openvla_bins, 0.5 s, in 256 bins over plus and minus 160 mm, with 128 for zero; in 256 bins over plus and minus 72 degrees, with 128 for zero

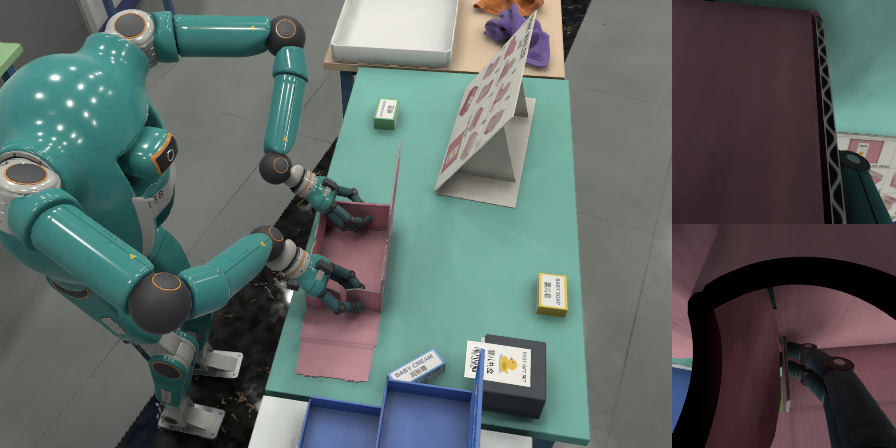R 43 159 1341, 76 52 39, 19 -75 63, 0, tips 0 -7 145, 12 7 147, -12 6 146. L 64 -17 1483, 83 44 34, 13 -75 65, 10, tips 0 14 143, 12 -14 144, -12 -12 145. Base. Camera 1139, -6 -66 -75

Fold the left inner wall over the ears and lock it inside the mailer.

128 128 128 128 128 128 1 128 128 128 128 128 128 128 128 128 126 124 124 129 124 130 34 128 138 131 128 125 128 128 122 129 128 128 128
